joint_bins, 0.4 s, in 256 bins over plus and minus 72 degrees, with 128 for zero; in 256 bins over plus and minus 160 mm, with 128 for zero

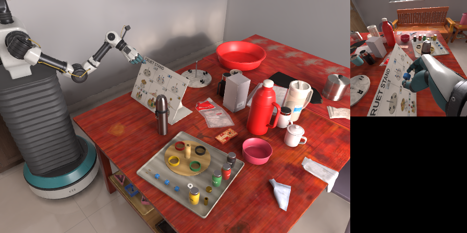R joints 45 3 86 -35 -90 91, 638 -359 322, 64 -1 -77, -2 -100 -1, 16, tips 15 26 125, 15 69 126, 6 45 65, -10 42 58, -22 41 52. Torso joints 341. Base. Camera 28 -1741 1124, 40 66 -64, 85 -52 0

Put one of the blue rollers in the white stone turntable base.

128 128 129 128 128 128 3 128 128 128 128 128 128 128 128 128 128 128 128 128 128 128 128 143 122 128
